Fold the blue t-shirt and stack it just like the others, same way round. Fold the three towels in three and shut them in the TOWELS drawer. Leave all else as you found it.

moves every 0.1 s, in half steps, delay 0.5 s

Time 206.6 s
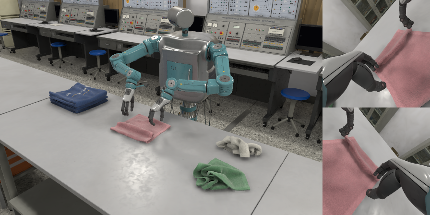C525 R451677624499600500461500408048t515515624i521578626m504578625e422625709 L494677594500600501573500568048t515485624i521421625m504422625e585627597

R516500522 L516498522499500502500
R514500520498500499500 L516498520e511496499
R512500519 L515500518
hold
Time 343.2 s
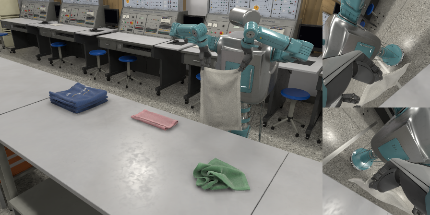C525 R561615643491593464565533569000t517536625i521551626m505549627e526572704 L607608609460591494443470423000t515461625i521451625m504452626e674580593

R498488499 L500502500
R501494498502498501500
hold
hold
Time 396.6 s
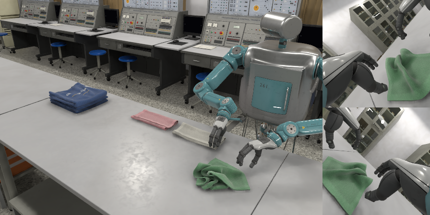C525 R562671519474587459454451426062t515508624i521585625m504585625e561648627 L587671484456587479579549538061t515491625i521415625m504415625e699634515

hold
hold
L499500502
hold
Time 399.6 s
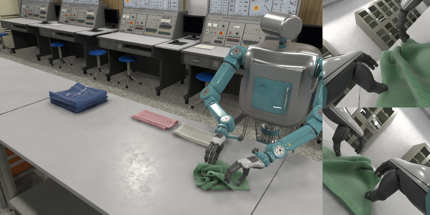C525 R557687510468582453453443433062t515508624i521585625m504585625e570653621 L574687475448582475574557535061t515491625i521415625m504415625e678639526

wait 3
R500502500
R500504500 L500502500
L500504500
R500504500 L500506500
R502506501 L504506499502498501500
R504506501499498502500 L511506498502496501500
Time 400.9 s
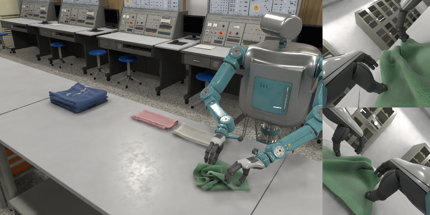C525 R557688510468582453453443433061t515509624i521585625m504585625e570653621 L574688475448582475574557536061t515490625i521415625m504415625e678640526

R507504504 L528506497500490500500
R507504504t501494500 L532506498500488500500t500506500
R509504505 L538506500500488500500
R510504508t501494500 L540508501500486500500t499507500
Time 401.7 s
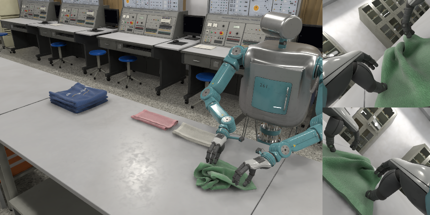C525 R559688511468582452454442432059t515511624i521585625m504585625e570654622 L584688475451582470569557544059t516489624i521415625m504415625e689651529

R515506512 L545508516499484497500t498509500
R515506512t500492500 L542508519498486499500
R515506512 L540508520500486500500
R513506511t500491500 L538508519501486498500
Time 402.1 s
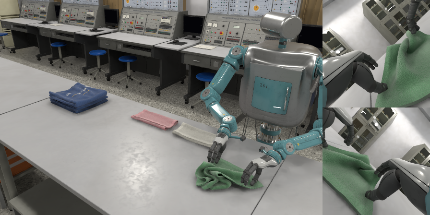C525 R562688513467582452454442432060t515510624i521585625m504585625e571655624 L593688476455582465563558552060t516490624i521415625m504415625e697659535

R513506511 L533508520501488498500
R511506510 L530508519500490500500t499509499
R510506508t500492500 L526508517500490500500
R508508507 L522508516500492500500
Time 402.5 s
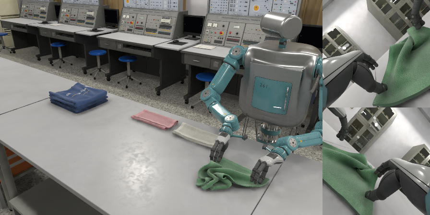C525 R565688516467582452454442432061t515509624i521585625m504585625e571657626 L602688479459582460558558558061t515491624i521415625m504415625e703665542

R508506507 L518508515500494500500t500508500
R508506507t500493500 L516508514500494500500
R506506506 L513508511501494498500
hold
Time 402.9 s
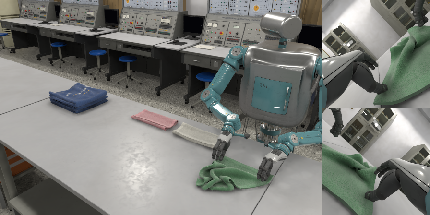C525 R567688517468582452454442432062t515508624i521585625m504585625e572658627 L608688483462582457554557562061t515491624i521415625m504415625e706669549

hold
hold
hold
Rt500494499 B499500500
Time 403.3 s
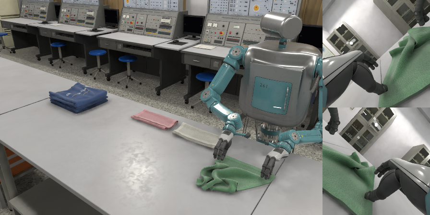C525 R569687519468582452454442432062t515508625i521585625m504585625e572658628 L612688486464582455551558564062t515492625i521415625m504415625e708671552

B497500500
L502508501 B495500500
B494500500
Lt500507499 B493500500
B492500500
B491500500
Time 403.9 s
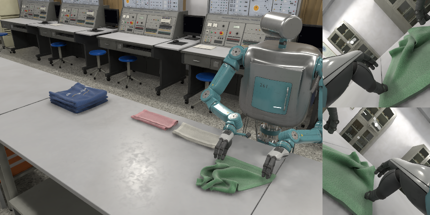C525 R569688519468582452454442432062t515508625i521585625m504585625e572658629 L613688486465582455551557564062t515492625i521415625m504415625e708671553

Rt500495499 B490500500
Rt499495499 B490500500
Rt499495500 B490500500
B490500500
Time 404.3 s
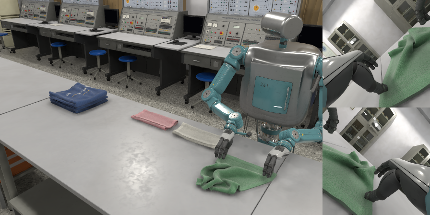C525 R571688522468582452454442432062t515508624i521585625m504585625e574658631 L615688489465582455551557564062t515492624i521415625m504415625e710671556

B491500500
Lt499507500 B492500500
B492500500
B493500500
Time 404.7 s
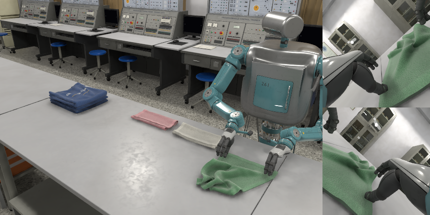C525 R573688525468582452454442432062t515508624i521585625m504585625e577658635 L617688492465582455551557564062t515492624i521415625m504415625e713671559

Rt500495500 B495500501
B496500501
hold
Lt499506499 B498500500
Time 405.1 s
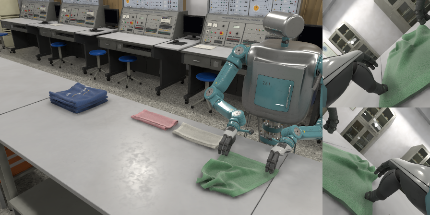C525 R576688528468582452454442432062t515508624i521585625m504585625e579658638 L620688495465582455551557564062t515492624i521415625m504415625e716671562

B492500500
B478500500
B463500500
Lt500508500 B452500500
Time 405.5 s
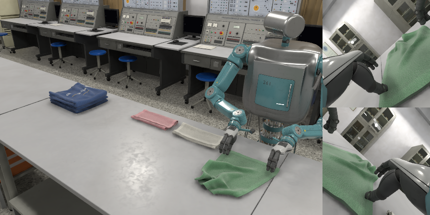C525 R577688530468582452454442432062t515508625i521585625m504585625e580658639 L621688497465582455551557565062t515492624i521415625m504415625e717671564

B446500500
B445500500
Lt500506500 B449499501
Rt500494499 B458499501
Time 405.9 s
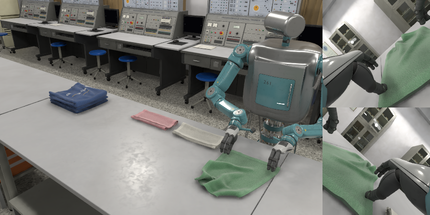C525 R582688537468582452454442432060t515510625i521585625m504585625e586658646 L626688504465582455551557565061t515491624i521415625m504415625e722671571

Lt500505500 B471500500
B487501500
Lt500504500
Rt500496500
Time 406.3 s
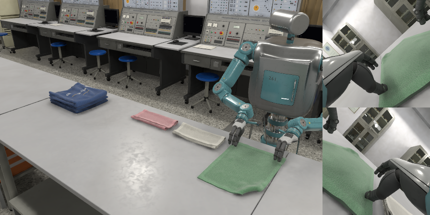C525 R597688556468582452454442432062t515508625i521585625m504585625e600659665 L641688523465582455550557565062t515492624i521415625m504415625e737671590

Rt501497500
hold
Rt500498500 Lt500503500
hold
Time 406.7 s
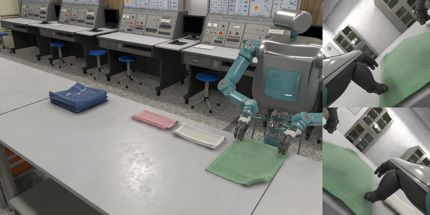C525 R603688563468581452455442432064t515506624i521585625m504585625e605659672 L646688530465582455550558564063t516493624i521415625m504415625e742671597

Rt500499501
Lt499502500
Rt500499501
Rt500499500
R500502500500500500500 L500502500
R503502503 L503502503
R506504506 L506506508
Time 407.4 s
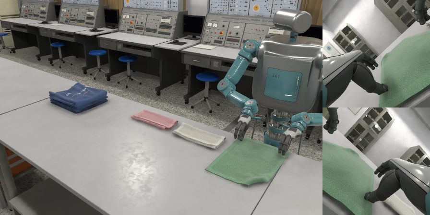C525 R602688562468582452454443432063t515507624i521585625m504585625e605658671 L646688529465582455551557565063t515492624i521415625m504415625e741671596

R507504509 L509506511
R507502511t500498500 L509504511t500503500
R507504509 L507506511
R507504509 L507506511
R507504509t500497500 L509506511
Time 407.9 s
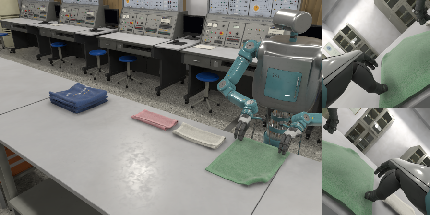C525 R603688563468582452454443432061t515509625i521585625m504585625e605659672 L647688530465582455551557565061t515491624i521415625m504415625e742671597

R507504511 L509506511
R507504511 L509506511t500505500
R507504511t500496499 L508506513
R507504509 L509506511t500506500
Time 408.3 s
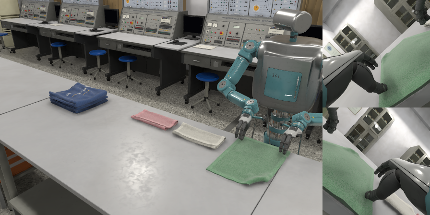C525 R604688564468582452454442432060t515510625i521585625m504585625e605660673 L648688532465582455550557565060t515490624i521415625m504415625e744672599

R506504508t500494499 L507506511
Rt500494500 Lt500507500
L501506503
Lt500507500
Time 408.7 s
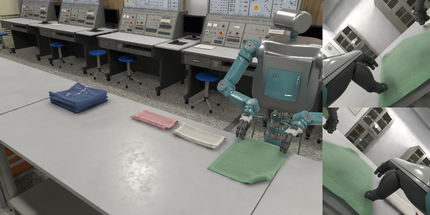C525 R606688567468582452454443432060t515510624i521585625m504585625e605660675 L650688535465582455550557565060t515490624i521415625m504415625e746672601

Rt499494500 Lt500507500
hold
R500500500 L500504500t500508500
R500498500 L500500500
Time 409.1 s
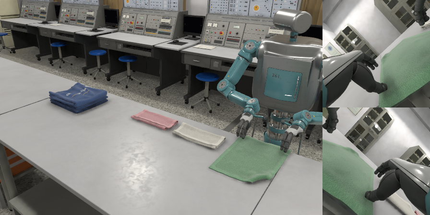C525 R607688568468582452454442432061t516509624i521585625m504585625e605661676 L651688536465582455550557565060t515490624i521415625m504415625e747673602

R500494500t499494500 L500498500500502500500
R500492500 L500496500
R498490499t499497500 L500492500500502500500t500505499
R498488499t500499500 L500490500500502500500t500503499
R500488500t500503500 L500488500t500501499
R503486503497502501500t501505500 L501486503497502503500t500496500
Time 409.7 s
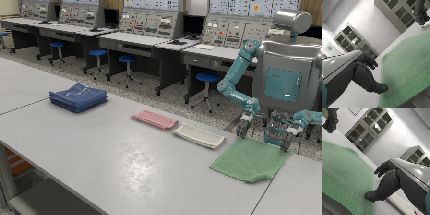C525 R607687568468582452454443432064t515506624i521585625m504585625e605661676 L651687536465582455551557565064t515493625i521415625m504415625e747672601

R509484511494502504500 L505484510494502504500t500495500
R516486522492500506500 L513486517494500506500
R519490530492500506500 L517492525494500506500t500497500
R521496532489500507500 L521496531491500507500
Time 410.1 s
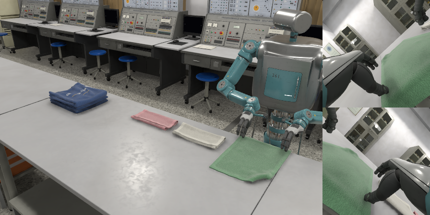C525 R607685568468582452454443432067t515503624i521585625m504585625e604660676 L651686536464582455552557564068t515497624i521415625m504415625e748672600

R525504538489500509500e504512531 L526500536489500509500
R528508541487500508500 L528506541488500511500
R526510536487500508500 L525512538488500511500
R523516531489500509500 L521516531489500509500
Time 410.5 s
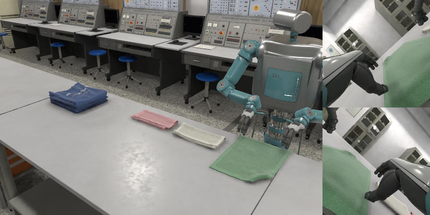C525 R609682572465578448456438435062t515508624i521585625m504585625e605662679 L653682539461579452550562561063t515493624i521415625m504415625e751673604

R519522525491500507500 L519522525489500507500e505504565
R512526521492500506500 L514526520491500507500e499502559
R506526513492500506500 L509526511494500506500e490502547
R502526505494500504500 L502524505494500504500e483500537
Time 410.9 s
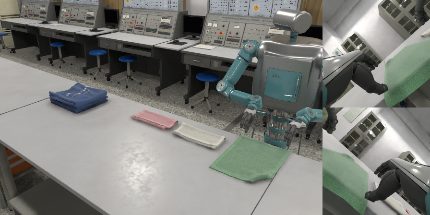C525 R614683579461572442459430441062t515508624i521585625m504585625e607665687 L658683546456572447546569556062t515492624i521415625m504415625e757675617

R502522501 L499522502e481500530
R503518499497500501500 L500520500497500501500e481502525
R500518500497500501500 L501518498497498501500e481502523
R500516500 L500516500e483500519
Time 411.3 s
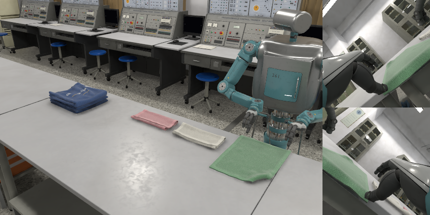C525 R617687584457565437464424446062t515508624i521585625m504585625e609667691 L662688551452565441541576550062t515492624i521415625m504415625e757676629

R500514500497500501500 L500514500499500502500e484500516
R501512498 L500512500e490500511
Le494500504
R498502499
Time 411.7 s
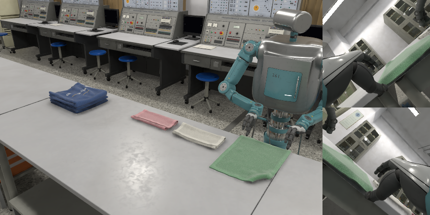C525 R618692584456563436465422448062t515508624i521585625m504585625e611668691 L662692551451563440540578549062t515492624i521415625m504415625e753676635

hold
hold
hold
hold
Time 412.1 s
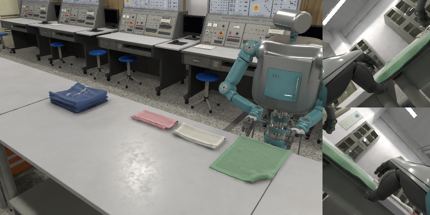C525 R618694584456562435465421449062t515508624i521585625m504585625e612668690 L662694551450562440539578548062t515492624i521415625m504415625e750676637

L501500498
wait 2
L498502499497500501500
R499502497497500501500 L499504497
R498504495497500503500 L497504497497500503500
R498504495497500503500 L495502496497500503500
R496504494495500502500 L496502494494500504500
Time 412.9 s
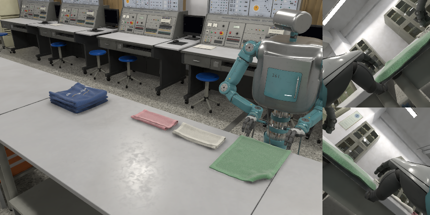C525 R617694584456562435465421449062t515508624i521585625m504585625e611668690 L662694551450562439539578548062t515492624i521415625m504415625e750676637

R494504492495500502500 L494504492494500504500
R493504489494500504500 L493504489494500504500
R492504487494500504500 L492502487494500504500
R489502483494500504500 L489502483494500504500
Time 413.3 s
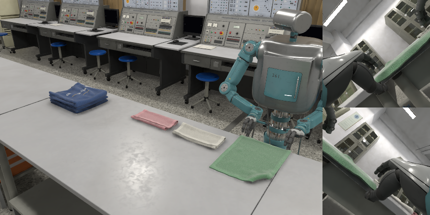C525 R617694583455560434467420451062t515508624i521585625m504585625e612668690 L661695550449560438538580546062t515492624i521415625m504415625e754676632

R488500481494500504500 L488502481494500504500
R488500481 L488500481
R489498483 L487498483
R491492489503500499500 L491494489503500499500
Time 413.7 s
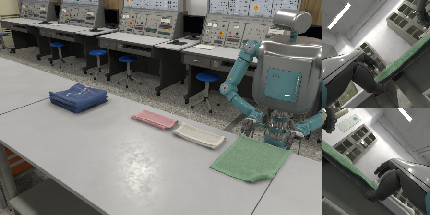C525 R615695580453555431469417454062t515508624i521585625m504585625e613668688 L659695547447555435534584542062t515492624i521415625m504415625e756676624

R493488491 L496488492t500499501
R494486494503500499500 L496486494503500497500t500497501
R495484496503500497500t500506500 L498484495503500497500t500495501e493502514
R496482499503500497500t500508501 L499484497503500497500t500492500e494502513
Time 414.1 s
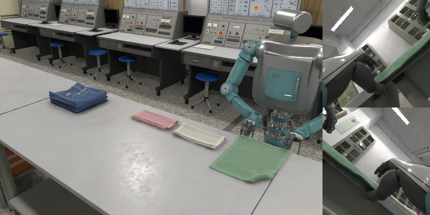C525 R613695577452553430470415456063t515507624i521585625m504585625e613668685 L657695544446553434533585541063t515493624i521415625m504415625e754676618

R496484499503500497500t500509501 L499484497503500497500t500491500e493502514
R497486497503500497500t500510501 L499484497503500497500t500490500e491502514
R497486497504502499500 L499484497503500497500e492500510
R497486497504502499500t500510500 L499486497t500491500e498500499
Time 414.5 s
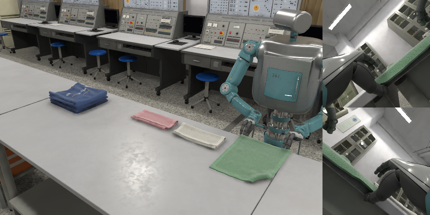C525 R612693576453556431469417454067t515503624i521585625m504585625e612668685 L656693543447556436535583543068t515497624i521415625m504415625e752676621

R497488497503500499500t500510500 L497488497503500499500t500491500e506498487
R495490496503500499500 L497488497503500497500e512498479
R495490496503500499500t500510500 L497488497t500491500e512496477
Le508498484
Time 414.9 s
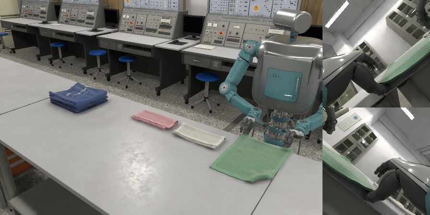C525 R613690577455559434467419451065t515505625i521585625m504585625e611667685 L656690543449559437537581546064t515494624i521415625m504415625e750677624

L499496497500500500500
Rt500511499 L499496497t500491500
hold
hold
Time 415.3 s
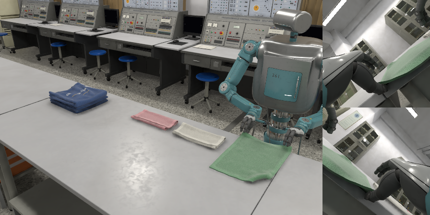C525 R612689576456562435466422448064t515507625i521585625m504585625e610667685 L656689543450561439539579547063t515493624i521415625m504415625e752676621

hold
R496496499t500507500i500497500m500498500 L499496497t500495500i500502500m500502500
R498496499t500503500i500494500m500495500 L500496500t500498500i500505500m500505500
R499498502t500501500 L502498501t500499500e505498498
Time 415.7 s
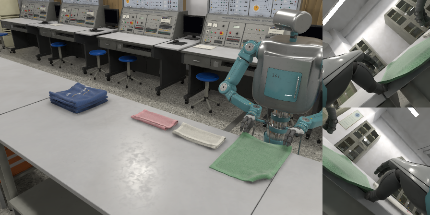C525 R613689576456562435465422448062t515508624i521585625m504585625e610667685 L656689543450562439539579548062t515492624i521415625m504415625e753676619

Ri500495500m500495500 L503498503i500505500m500505500
R501500504i500495500m500496500 Li500505500m500505500
R502500505i500495500m500496500 L502500505i500505500m500505500
R502500505i500495500m500496500 L502500505i500505500m500505500
R503500503i500495500m500496500 L502500505i500505500m500505500
R505502504i500495500m500496500 L502500505i500505500m500505500
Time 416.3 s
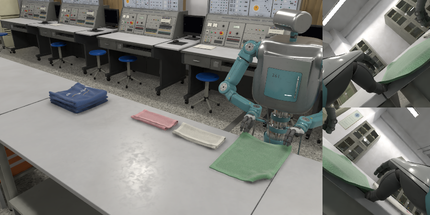C525 R613688577455562435466421449057t515509624i521580625m504581625e610666686 L657688544450562439539579548058t515492624i521419625m504419625e754676619

R504502506i500496500m500496500 L502500505i500505500m500505500
R502500505i500496500m500496500 L502500505i500505500m500504500
R501498504i500496500m500496500 L503500503i500505500m500504500
R503500503i500496500m500496500 L503500503t500501500i500505500m500504500
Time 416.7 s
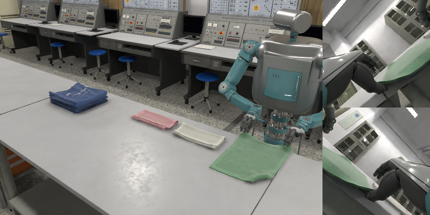C525 R613688578455562435466421449050t515509624i521573625m504575625e610667686 L657688545450561439539579548050t515491624i521426625m504426625e755676620

R503500503i500495500m500496500 L503500503i500505500m500504500
R503500503i500495500m500496500 L502500505i500505500m500504500
R502500505i500495500m500496500e496498501 L502500505i500505500m500505500
Ri500495500m500496500e494498498 Li500505500m500505500
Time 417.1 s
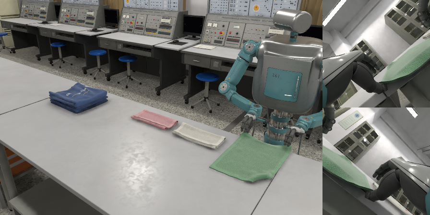C525 R614688579455562435466421449045t515509624i521569625m504571625e610667687 L658688546450561439539579548045t515491624i521431625m504431625e755676621

Ri500495500m500496500 Li500505500m500505500
Ri500495500m500496500 Li500505500m500505500
Ri500495500m500496500 Li500506500m500505500
Ri500495500m500496500 Li500506500m500505500
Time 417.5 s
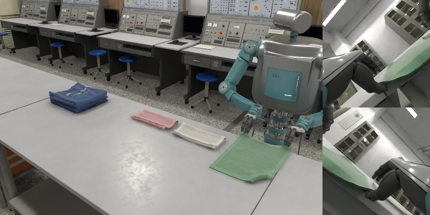C525 R614688580455562435466421449039t515509624i521562625m504565625e610667688 L658688547450561439539579548039t515492624i521438625m504436625e756676622

Ri500495500m500496500 Li500506500m500505500
Ri500494499m500496500 Li500506499m500505500
Ri500494499m500496500 Li500506498m500505500
Ri500495499m500496500 Lm500505500
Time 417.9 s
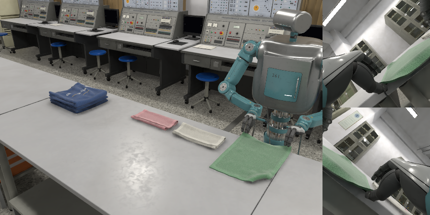C525 R614688580455562435466421449034t515509624i521556626m504561625e609667687 L658688547450561439539579548033t515492624i521444626m504443625e756676622

Rm500496500 Lm500505500
Rm500495500 Lt501484499i500503499m500502499
Rm500495500 Lt500490500i500498501m500502500
Rm500495500 Lt500487500i500500501
